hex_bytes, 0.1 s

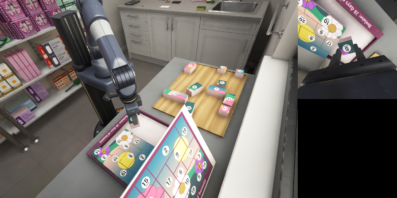R -121 537 443, 0 100 1, -29 -1 96, 42. Base. Camera 653, -7 69 72, 99 10 0

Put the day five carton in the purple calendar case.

8FE7908117FB8019CFB4A800800800
